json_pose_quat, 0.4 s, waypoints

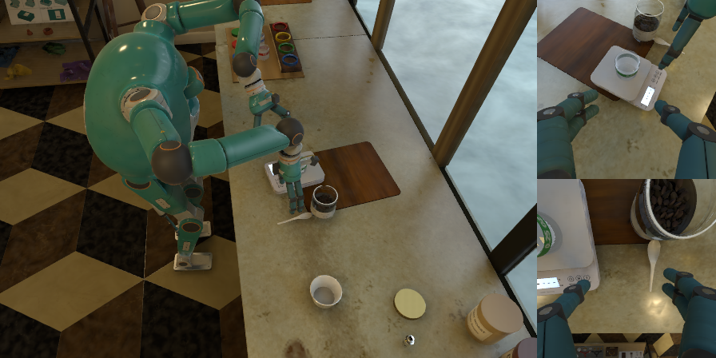R 425 -429 58, 4 -8 -100, 20 -98 9, 101, tips 0 -60 145, 12 58 147, -12 58 147. L 412 -236 108, 38 -49 -79, -79 -61 0, 77, tips 0 48 145, 12 -47 147, -12 -46 146. Base. Camera 283 -1107 983, 7 62 -78, 99 -10 1
{"right": {"position": [0.425, -0.429, 0.058], "rotation": [0.042, 0.994, 0.103, 0.013], "gripper": 0.101, "thumb": [0.000, -0.060, 0.145], "index": [0.012, 0.058, 0.147], "middle": [-0.012, 0.058, 0.147]}, "left": {"position": [0.412, -0.236, 0.108], "rotation": [0.143, 0.849, -0.417, 0.293], "gripper": 0.077, "thumb": [0.000, 0.048, 0.145], "index": [0.012, -0.047, 0.147], "middle": [-0.012, -0.046, 0.146]}, "base": [0.000, 0.000, 0.000]}

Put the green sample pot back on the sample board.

{"right": {"position": [0.435, -0.441, 0.085], "rotation": [0.020, 0.985, 0.109, 0.130], "thumb": [0.000, -0.060, 0.146]}, "left": {"position": [0.411, -0.236, 0.108], "gripper": 0.078, "index": [0.012, -0.047, 0.146], "middle": [-0.012, -0.047, 0.146]}}
